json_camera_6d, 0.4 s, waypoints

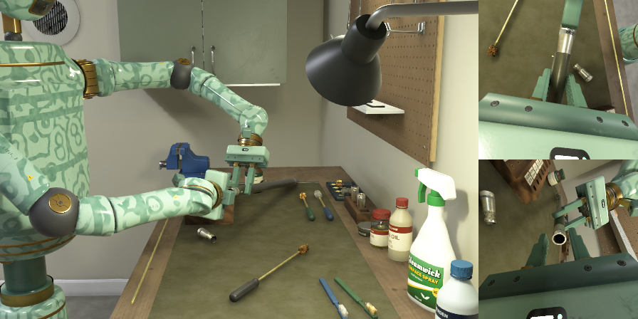R -26 84 1299, 33 2 94, 18 -98 -5, 37. L 5 81 1377, -18 93 -33, -93 -5 37, 28. Base. Camera 1397, -1 -98 -20
{"right": {"position": [-0.026, 0.084, 1.299], "rotation": [-0.926, -0.186, 0.329, 0.181, -0.982, -0.047], "gripper": 0.037}, "left": {"position": [0.005, 0.081, 1.377], "rotation": [-0.323, -0.375, -0.869, -0.929, -0.047, 0.366], "gripper": 0.028}, "base": [0.000, 0.000, 0.000]}

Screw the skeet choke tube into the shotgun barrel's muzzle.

{"right": {"position": [-0.027, 0.085, 1.299], "rotation": [-0.926, -0.186, 0.330, 0.181, -0.982, -0.046], "gripper": 0.037}, "left": {"position": [0.005, 0.078, 1.377], "rotation": [-0.339, -0.374, -0.863, -0.923, -0.046, 0.382], "gripper": 0.000}, "base": [0.000, 0.000, 0.000]}
